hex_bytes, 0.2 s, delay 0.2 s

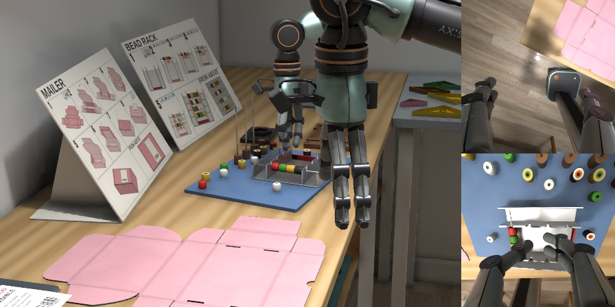R 116 520 1621, 1 99 -11, 40 10 91, 15, tips 0 -16 145, 12 16 146, -12 16 146. L 121 337 856, 0 100 0, -8 0 100, 126, tips 0 75 145, 12 -74 147, -12 -74 147. Base. Camera 599, -1 32 95, 100 2 0

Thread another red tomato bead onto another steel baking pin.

931A1E7CB7BB8327A3DBF80080080080080080080080C800800800800800800800000800800800800800800800800800800800800
